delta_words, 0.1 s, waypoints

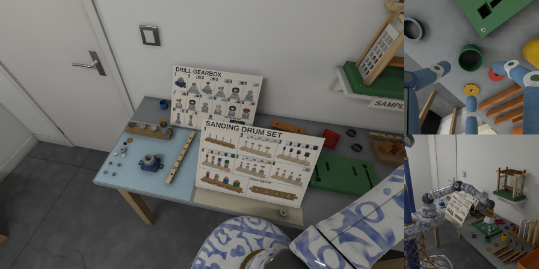R 735 672 235, 0 100 -1, 98 0 19, 67, tips 0 -42 146, 36 21 146, -36 20 146. Base. Camera 780, 0 78 63, 100 0 0

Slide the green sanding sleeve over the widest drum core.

R left 3 down 46 tipaway 0 close 1t500501500i500500500m499501500 B500500500
